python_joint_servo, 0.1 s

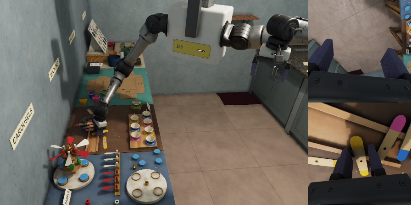R joints 1 36 -21 75 25 -62 40, 384 -450 26, 12 -17 -98, -44 -89 10, 32. L joints 147 78 -127 122 109 -100 42, 369 402 627, 0 0 -100, 0 -100 0, 94. Torso joints 598. Base. Camera 1298 408 1000, -76 -39 -53, -47 88 3
right.servo_j([0.018, 0.625, -0.369, 1.317, 0.430, -1.087, 0.691])
right.gripper.move(0.032)
left.servo_j([2.561, 1.354, -2.221, 2.131, 1.904, -1.747, 0.740])
left.gripper.move(0.094)
torso.move(0.598)
base.move(0.000, 0.000, 0.000)

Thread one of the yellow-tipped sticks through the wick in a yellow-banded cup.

right.servo_j([0.019, 0.624, -0.370, 1.314, 0.430, -1.085, 0.690])
right.gripper.move(0.016)
